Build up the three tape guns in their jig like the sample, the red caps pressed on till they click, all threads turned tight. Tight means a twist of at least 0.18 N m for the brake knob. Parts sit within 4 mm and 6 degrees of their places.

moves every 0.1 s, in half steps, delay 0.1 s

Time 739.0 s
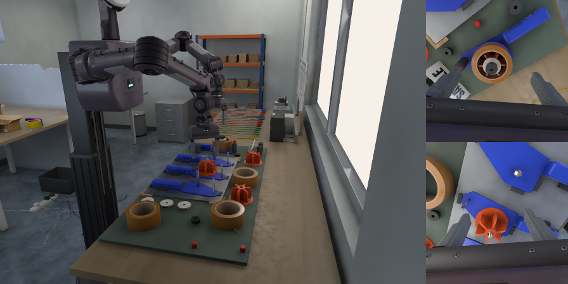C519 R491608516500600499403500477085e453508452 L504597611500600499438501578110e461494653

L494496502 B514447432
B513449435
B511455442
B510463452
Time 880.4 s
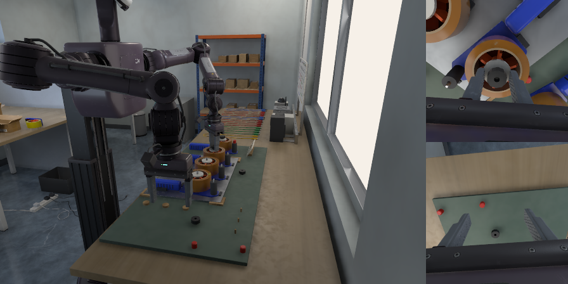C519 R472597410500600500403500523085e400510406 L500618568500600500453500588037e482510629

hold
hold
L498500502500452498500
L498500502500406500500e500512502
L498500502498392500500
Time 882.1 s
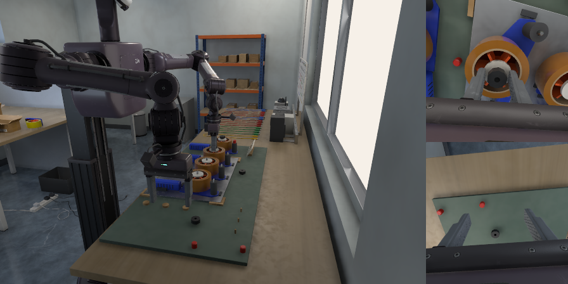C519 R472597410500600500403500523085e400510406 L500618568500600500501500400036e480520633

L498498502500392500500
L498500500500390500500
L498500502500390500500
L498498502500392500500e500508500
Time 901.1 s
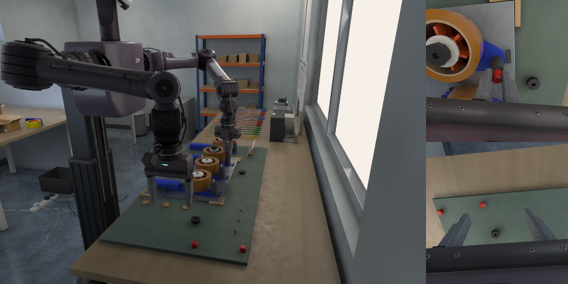C519 R472597410500600500403500523085e401510406 L515619553500600500592500460015e490518615

hold
L498498502500500500510
hold
hold
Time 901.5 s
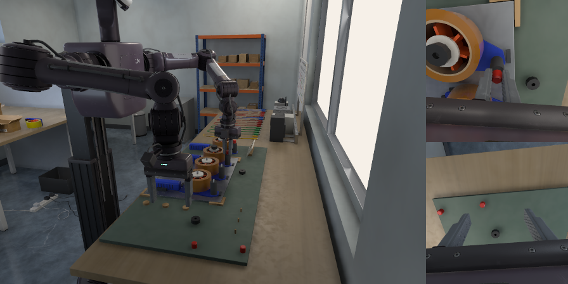C519 R472597410500600500403500523085e400511406 L515619553500600500592500460015e490518615

hold
hold
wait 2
L498488504
L498476504
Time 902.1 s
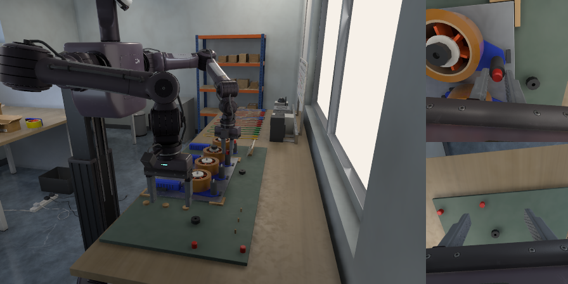C519 R472597410500600500403500523085e400511406 L515619553500600500592500460025e490518615

L498476502
L498482502
L500488502
hold
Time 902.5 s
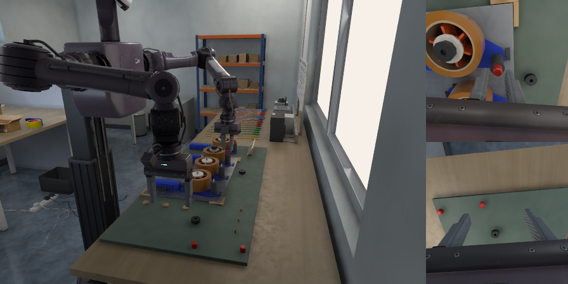C519 R472597410500600500403500523085e400511406 L515614553500600500592500460025e489516616

hold
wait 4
L498502502
hold
hold
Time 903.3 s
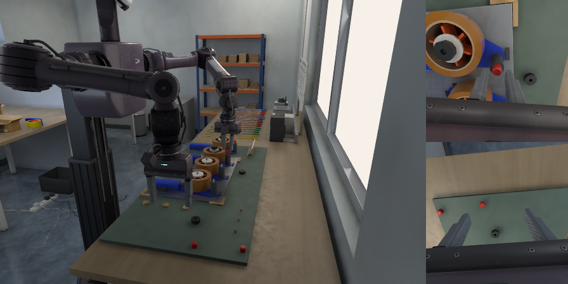C519 R472597410500600500403500523085e400511406 L515614553500600500592500460025e490516616

hold
L498498504500500500475
hold
hold
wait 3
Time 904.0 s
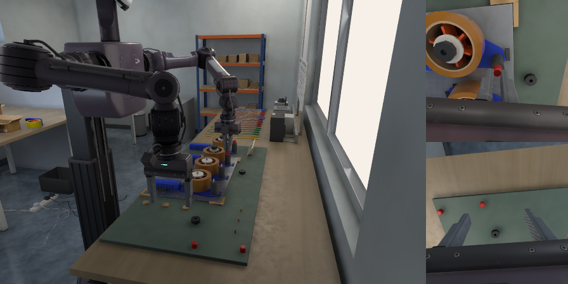C519 R472597410500600500403500523085e400511406 L515614553500600500592500460004e489516616

hold
hold
L498500502
L498504502
L498508502e504496490
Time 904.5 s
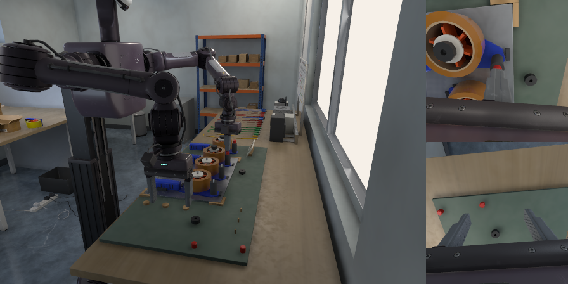C519 R472597410500600500403500523085e400511406 L515615553500600500592500460000e489516616

L498510502e504498490
L498510502
L498512502
L498512502
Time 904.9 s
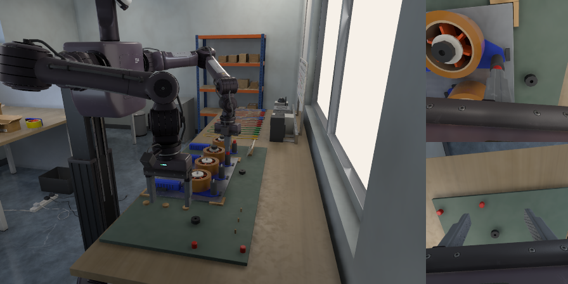C519 R471597410500600500403500523085e400510406 L515615553500600500592500460000e490515615

L498514504
L498516504
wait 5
L498494502
L502474498500500500540
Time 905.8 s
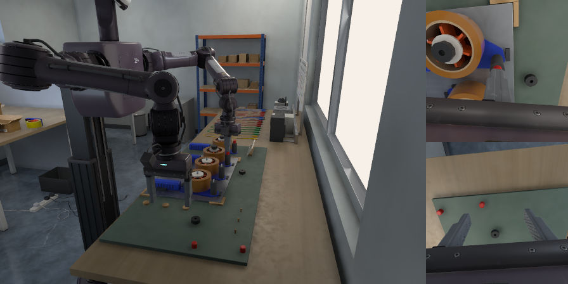C519 R471597410500600500403500523085e401510406 L515615553500600500592500460000e490515615

L523462473498498500540
L540466449498496500540
L550492432500496500540
L550522432500494500540
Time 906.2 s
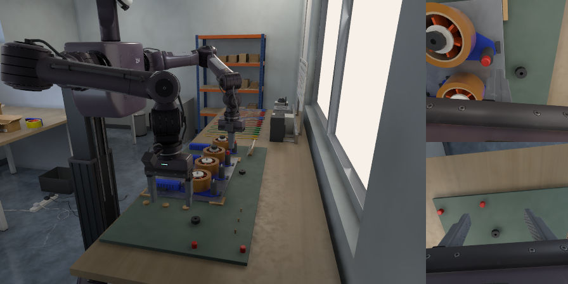C519 R472597410500600500403500523085e400510406 L521610547500600500592500461001e491513610

L540540449500494500530
L527542467500494498500
L513534486500494498500
L504522498
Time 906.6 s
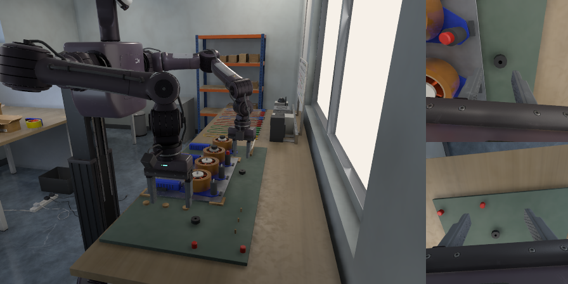C519 R472597410500600500403500523085e400510406 L530617535499600500594501465046e494519594

L498510502
hold
hold
hold
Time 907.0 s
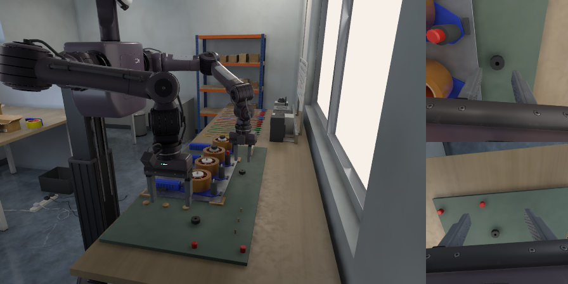C519 R472597410500600500403500523085e400510406 L530620534500600500594500467046e494521592

L498512502
L498528502
L498542502
L500548502
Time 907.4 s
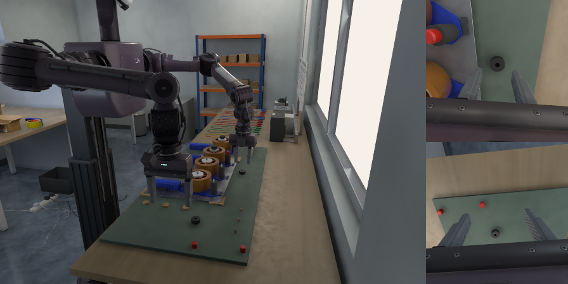C519 R472597410500600500403500523085e400510406 L530622534500600500594500467046e494522591

L498546502500502500500e497522478
L498536504
L498522502
L498512502
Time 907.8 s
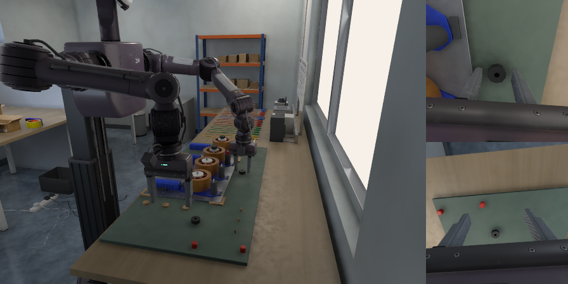C519 R472597410500600500403500523085e400510406 L531633534500600500594501466046e494527588

L498506502
hold
hold
L498498502498500500460
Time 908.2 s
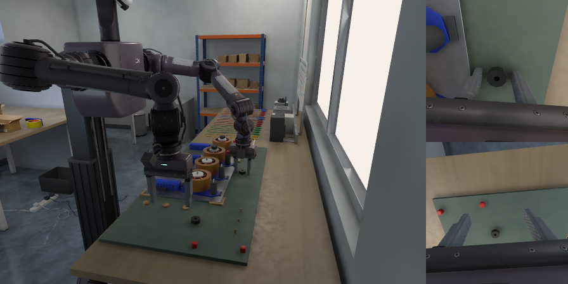C519 R472597410500600500403500523085e400510406 L531635534500600500594500466046e494528588

L498498504498500500460
L498498504500500500460
hold
L498498502500500498460
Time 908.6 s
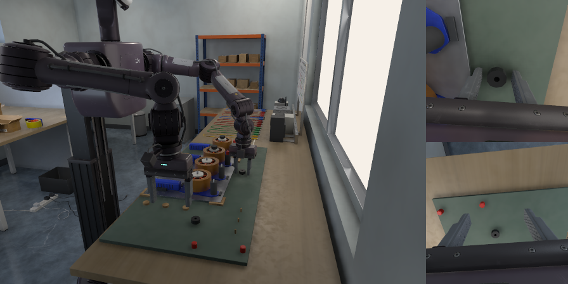C519 R472597410500600500403500523085e400510406 L531635534500600500594500466041e494528588

L498498502
L498498502500500500500
hold
hold
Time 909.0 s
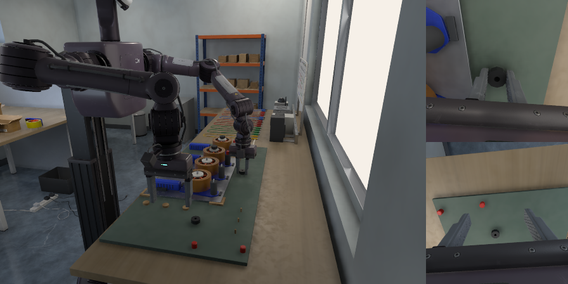C519 R472597410500600500403500523085e400510406 L531635534500600500594500466027e494528588

hold
hold
L498478502
L498452502
L496426502
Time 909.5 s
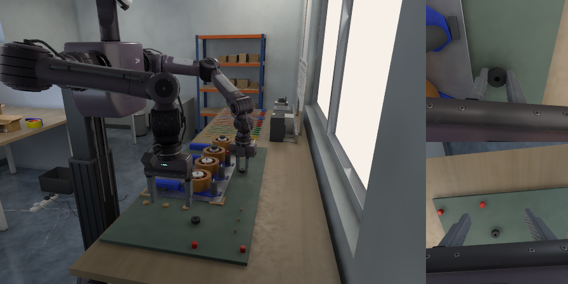C519 R472597410500600500403500523085e400510406 L531632534500600500594500466027e494527589

L488412504500498500500
L456420504500486500500
L422440503500470502500e497468536
L402456501500454502500e495466532
